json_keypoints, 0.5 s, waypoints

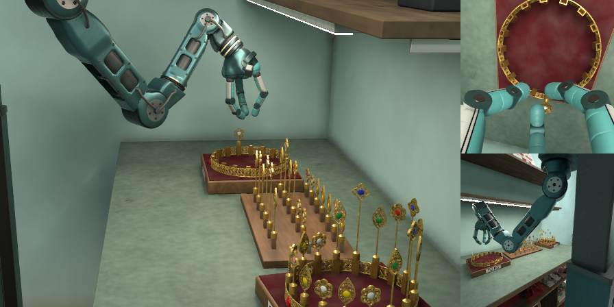R 507 214 173, 17 1 -99, -91 39 -15, 21, tips 0 -19 153, 17 10 153, -16 9 153. Base. Camera 305 -1393 534, 10 95 -28, 100 -9 1
{"arm": {"points": [486.4, 212.3, 291.3, 525.7, 205.8, 176.3, 488.3, 221.7, 170.0], "thumb": [0.0, -18.8, 152.8], "index": [16.7, 9.6, 152.6], "middle": [-16.1, 9.3, 152.8]}, "base": [0.0, 0.0, 0.000]}

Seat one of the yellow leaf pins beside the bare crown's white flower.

{"arm": {"points": [518.7, 41.5, 320.1, 566.6, 9.7, 212.8, 534.5, 31.1, 199.8], "thumb": [0.0, -18.8, 153.0], "index": [16.4, 9.8, 152.7], "middle": [-16.0, 8.8, 152.7]}, "base": [0.1, 0.0, 0.000]}
